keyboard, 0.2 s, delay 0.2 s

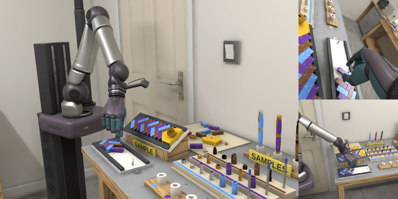R -120 363 1060, 0 100 0, -13 0 -99, 13, tips 15 27 124, 15 67 126, 6 44 74, -9 39 65, -21 39 59. Base. Camera 1295, -1 22 98, 100 4 0

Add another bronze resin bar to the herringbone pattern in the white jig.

> d16 r7 w6 q8
